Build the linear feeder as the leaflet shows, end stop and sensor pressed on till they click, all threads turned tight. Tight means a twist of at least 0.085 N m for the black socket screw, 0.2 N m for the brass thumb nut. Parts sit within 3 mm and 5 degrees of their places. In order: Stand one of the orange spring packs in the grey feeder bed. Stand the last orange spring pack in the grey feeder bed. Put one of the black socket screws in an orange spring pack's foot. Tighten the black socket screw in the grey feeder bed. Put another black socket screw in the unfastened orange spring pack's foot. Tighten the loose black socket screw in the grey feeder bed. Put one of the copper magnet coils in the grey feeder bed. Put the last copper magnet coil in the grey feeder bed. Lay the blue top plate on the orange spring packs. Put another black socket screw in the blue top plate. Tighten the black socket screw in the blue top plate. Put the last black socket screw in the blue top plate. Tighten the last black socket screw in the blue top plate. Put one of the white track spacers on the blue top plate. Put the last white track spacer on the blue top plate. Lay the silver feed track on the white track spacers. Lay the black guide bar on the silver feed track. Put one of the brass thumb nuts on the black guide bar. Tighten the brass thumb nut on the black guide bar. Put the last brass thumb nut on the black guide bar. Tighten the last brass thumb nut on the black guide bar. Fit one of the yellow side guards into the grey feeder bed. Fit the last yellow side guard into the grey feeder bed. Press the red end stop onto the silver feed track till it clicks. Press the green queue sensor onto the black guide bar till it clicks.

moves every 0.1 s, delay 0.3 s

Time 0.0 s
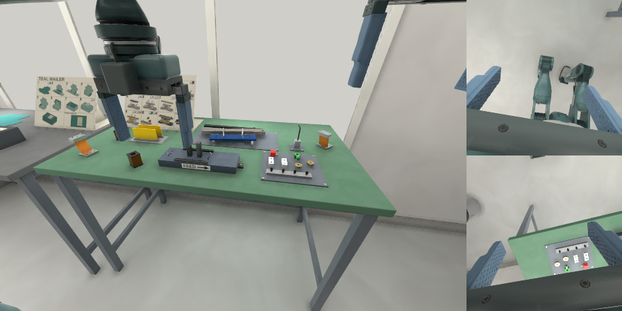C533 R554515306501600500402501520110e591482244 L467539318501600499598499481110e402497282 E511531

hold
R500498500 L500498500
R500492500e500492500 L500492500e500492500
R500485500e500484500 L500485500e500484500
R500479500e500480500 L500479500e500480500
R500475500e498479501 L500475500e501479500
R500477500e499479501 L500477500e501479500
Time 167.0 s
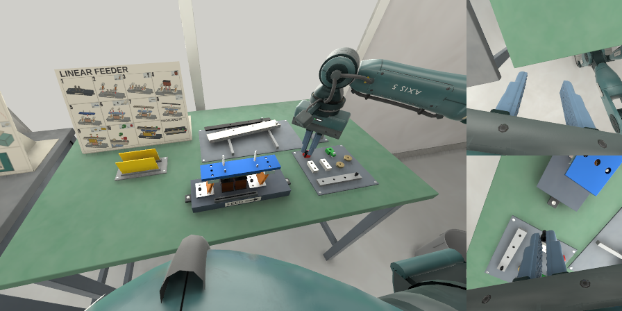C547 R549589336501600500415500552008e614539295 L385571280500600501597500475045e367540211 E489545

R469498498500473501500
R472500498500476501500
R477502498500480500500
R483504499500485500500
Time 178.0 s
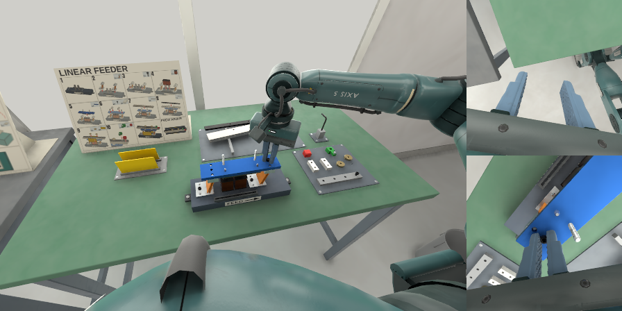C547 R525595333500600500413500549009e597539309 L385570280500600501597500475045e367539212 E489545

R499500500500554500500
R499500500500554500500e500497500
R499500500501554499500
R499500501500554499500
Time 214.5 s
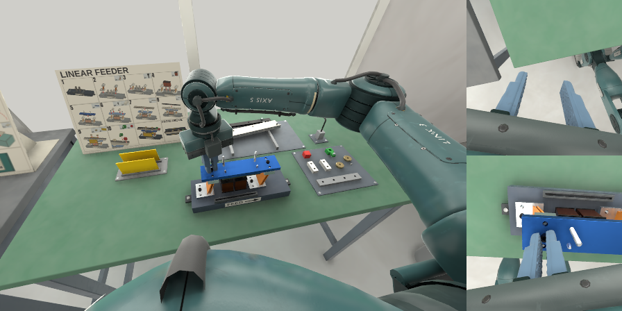C547 R485595325500600500592500539008e561544320 L385571280500600501597500475045e367540211 E489545

R500501500500551499500
R500501500500551499500
R500501500500551499500
R500501500501551499500
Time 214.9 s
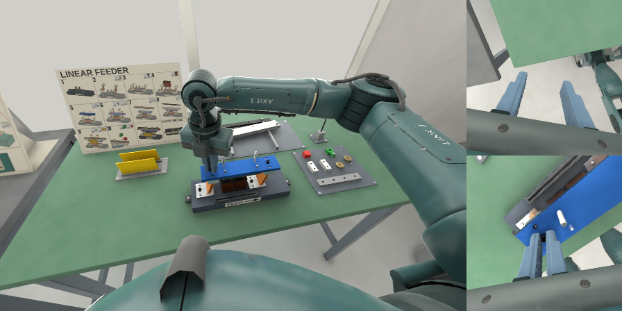C547 R485595325499600500593500463008e561544320 L385571280500600501597500475045e367540211 E489545

R500501500501548500500
R500501500500530500500e501498500
R500501500499510500510
R500501500500501500507
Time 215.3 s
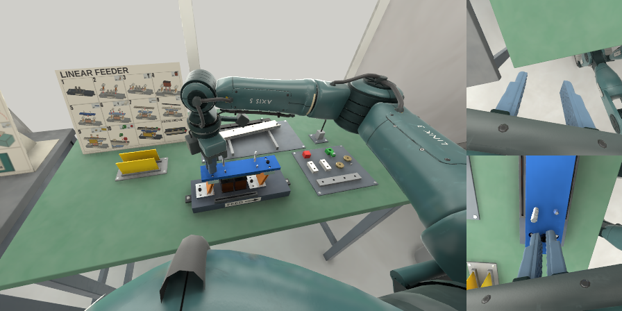C547 R485595325500600500541500409008e561545320 L385571280500600501597500475045e367540211 E489545

hold
hold
R500499500500496500500
R500499500500477500500
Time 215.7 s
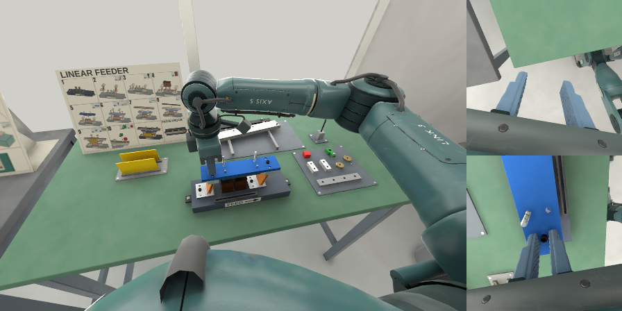C547 R485595325500600500524500403015e561544320 L385572280500600501597500475045e367540211 E489545

R500500500500458500500
R500500500499449500500
R500500500499447500500
R500500500500447500500
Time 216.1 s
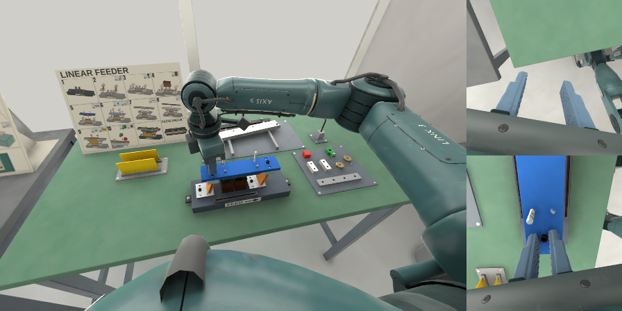C547 R485595325500600500547500412015e561544320 L385572280500600501597500475045e367540211 E489545

R500500500500447500500
R500500500500447500500
R500500500500447501500
R500500500499447501500
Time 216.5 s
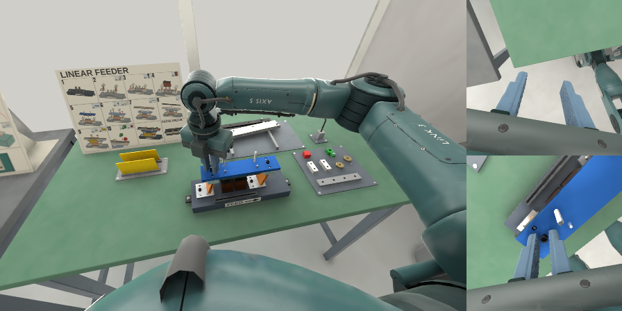C547 R485595325500600500596500472015e561544320 L385572280500600501597500475045e367540211 E489545

R500500500499447500500
R500500500500447500500
R500500500500447500500
R500500501500447500500
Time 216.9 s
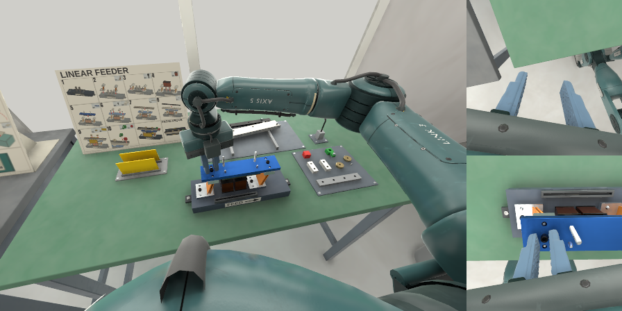C547 R485595325500600500587500550015e561544320 L385572280500600501597500475045e367540211 E489545

R500500500499447500500
R500500500499447500500
R500500500500447501500
R500500500500447501500
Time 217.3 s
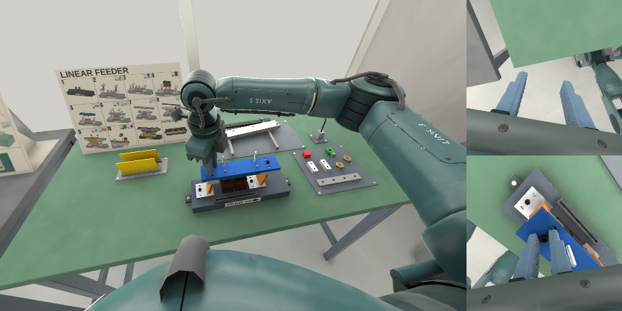C547 R485595325500600500524500597015e561544320 L385572280500600501597500475045e367540211 E489545

R500500500499447500500
R500500500499447500500
R500500500500447500500
R500500500500447500500e501497500
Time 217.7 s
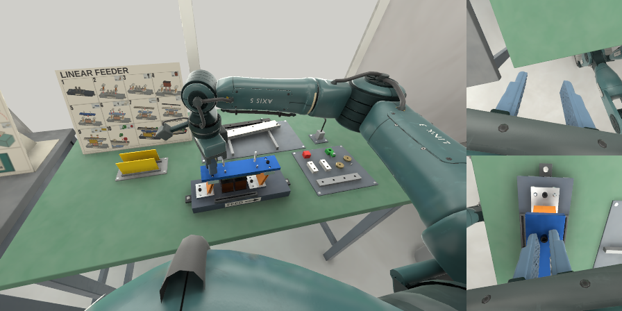C547 R485595325500600500446500584015e561544320 L385572280500600501597500475045e367540211 E489545

R500500500500447500500
R500500500499447500500
R500500500499447500500
R500500500499447501500
